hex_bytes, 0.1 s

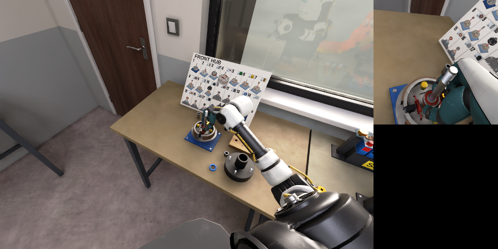R 88 564 530, -30 95 -7, -30 -3 95, 17, tips 16 22 124, 15 65 125, 7 44 67, -10 41 60, -21 40 54. Base. Head -27 46. Camera 653, 0 73 69, 100 0 0

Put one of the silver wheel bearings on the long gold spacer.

800800800800800800FB2800800800800800800800800800800800800800800800800800800800800
